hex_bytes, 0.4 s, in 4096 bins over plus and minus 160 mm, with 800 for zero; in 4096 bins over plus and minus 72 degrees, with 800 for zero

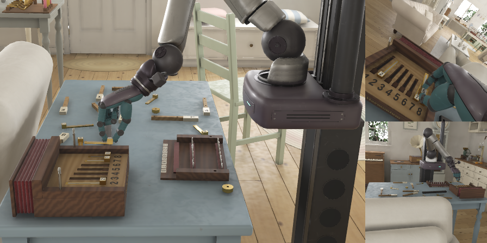R -166 530 1249, -14 98 -16, -98 -16 -14, 1, tips 15 36 123, 16 60 125, 7 45 63, -10 42 56, -22 41 51. Base. Camera 1431, 1 36 93, 100 -2 0

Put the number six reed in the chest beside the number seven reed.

7E87C59C67FC7FF81EFFC800800800800800800800800800800800800800800800800800800
